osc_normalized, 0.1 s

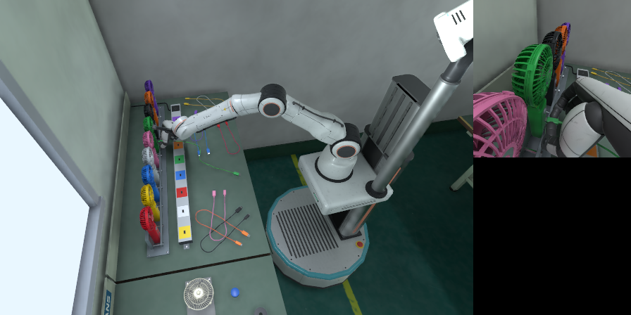R 822 -398 59, 50 -3 -87, -10 -99 -2, 0, tips 26 52 154, 26 80 156, 9 64 89, -15 61 79, -32 59 72. Base. Camera 675 661 1137, -15 -62 -77, -97 24 -1

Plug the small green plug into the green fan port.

[0.007, -0.006, 0.002, -0.030, -0.002, 0.002, 1.00, 0.000, 0.000, 0.000, 0.000, 0.000, 0.000, 0.000, 0.000, 0.000, 0.000, 0.000, 0.000, 0.000, 0.000, 0.000, 0.000, 0.000, 0.000]
